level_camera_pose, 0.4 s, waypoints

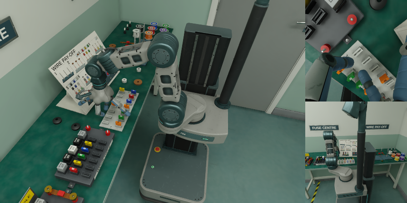R -199 762 705, 0 100 1, 24 -1 97, 19, tips 0 -19 157, 122 0 140, 0 19 157, -122 0 140. Base. Camera 869, 3 70 71, 100 -5 0
R450690426500600501524499597019t500500500i500500500m500500500r500500500 B500500500

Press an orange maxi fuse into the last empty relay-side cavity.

R461694457500600500525500597020i501500499r499500499
